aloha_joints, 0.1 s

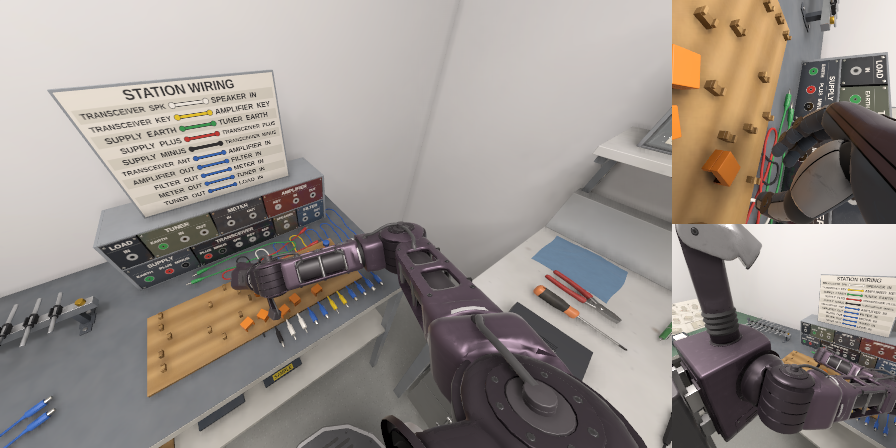R joints 66 31 -91 107 20 -57 17, 537 -8 927, 55 -26 -79, 44 90 0, 32, tips 13 17 105, 20 62 106, 5 61 105, -8 34 55, -18 33 50. Torso joints 720. Base. Head -28 42. Camera 125 -41 1448, 65 -35 -67, -47 -88 0
[1.152, 0.545, -1.583, 1.867, 0.347, -0.996, 0.296, 0.39, 0.013, 0.017, 0.105, 0.020, 0.062, 0.106, 0.005, 0.061, 0.105, -0.008, 0.034, 0.055, -0.018, 0.033, 0.050, 0.720, 0.000, 0.000, 0.000, -0.490, 0.734]

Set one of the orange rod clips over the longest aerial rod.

[1.164, 0.559, -1.542, 1.827, 0.528, -0.935, 0.214, 0.39, 0.012, 0.017, 0.105, 0.020, 0.062, 0.105, 0.005, 0.061, 0.105, -0.008, 0.034, 0.055, -0.018, 0.033, 0.049, 0.720, 0.000, 0.000, 0.000, -0.487, 0.734]
